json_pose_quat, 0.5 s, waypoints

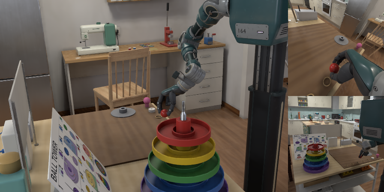R 259 -300 81, 38 3 -92, 3 -100 -2, 30, tips 15 23 124, 24 68 126, 7 68 126, -10 41 58, -21 40 52. Base. Camera 1191 636 616, -62 -71 -33, -74 67 -5
{"arm": {"position": [0.259, -0.300, 0.081], "rotation": [0.014, -0.981, -0.014, -0.194], "gripper": 0.030, "thumb": [0.015, 0.023, 0.124], "index": [0.024, 0.068, 0.126], "middle": [0.007, 0.068, 0.126], "ring": [-0.010, 0.041, 0.058], "little": [-0.021, 0.040, 0.052]}, "base": [0.000, 0.000, 0.000]}

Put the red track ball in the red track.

{"arm": {"position": [0.334, -0.218, 0.147], "rotation": [0.044, -0.965, -0.171, -0.194], "gripper": 0.015, "thumb": [0.016, 0.036, 0.121], "index": [0.023, 0.059, 0.124], "middle": [0.006, 0.061, 0.123], "ring": [-0.011, 0.042, 0.057], "little": [-0.021, 0.042, 0.051]}}
